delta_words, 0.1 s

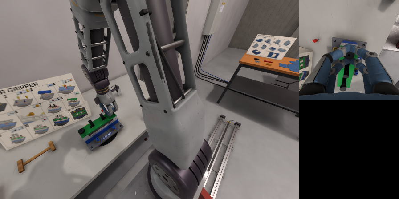R -222 443 394, -1 100 1, 84 1 -55, 0, tips 20 -2 146, 18 4 145, -18 3 145, -18 -3 145. Base. Camera 564, 0 66 75, 100 0 0

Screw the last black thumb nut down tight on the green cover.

R right 0 tipaway 0t499501498i500497498m500497498r500502498 B500500500
